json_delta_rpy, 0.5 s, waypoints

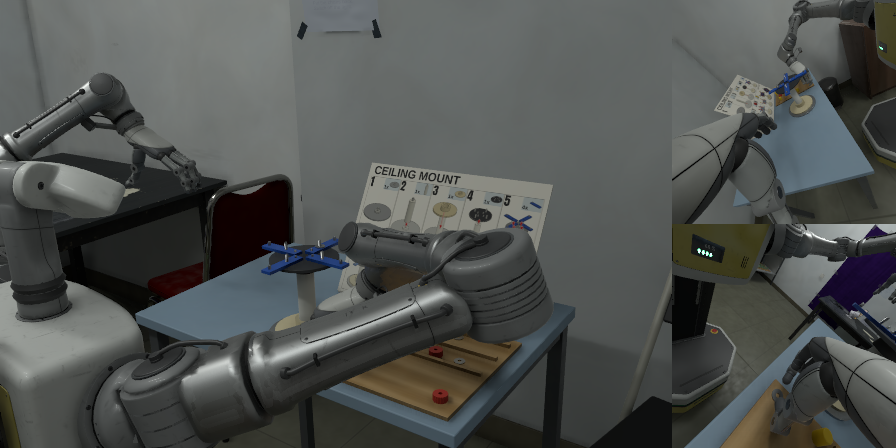R 477 -108 23, -1 3 -100, -34 94 3, 11, tips 16 31 122, 18 71 124, 7 47 80, -11 44 71. L 509 449 235, 0 0 -100, -36 93 0, 104, tips 6 35 118, 25 -136 118, 7 -137 118, -12 -138 114. Base. Camera -252 -830 611, 68 66 -31, 68 -73 -5

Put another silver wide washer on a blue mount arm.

{"right": {"position": {"x": -0.3, "y": 0.0, "z": -13.0}, "rotation": {"roll": 0.0, "pitch": -0.1, "yaw": 0.0}, "grip": 0.10, "thumb": {"thumb_x": -0.1, "thumb_y": 1.5, "thumb_z": -0.1}, "index": {"index_x": 0.0, "index_y": -2.3, "index_z": -0.2}, "middle": {"middle_x": 0.0, "middle_y": 0.1, "middle_z": 0.2}, "ring": {"ring_x": 0.0, "ring_y": 0.0, "ring_z": 0.1}}, "left": {"position": {"x": 0.3, "y": 0.0, "z": -0.2}, "thumb": {"thumb_x": -0.3, "thumb_y": -0.1, "thumb_z": 0.0}, "middle": {"middle_x": 0.0, "middle_y": -0.2, "middle_z": -0.1}, "ring": {"ring_x": 0.0, "ring_y": 0.0, "ring_z": 0.1}}}
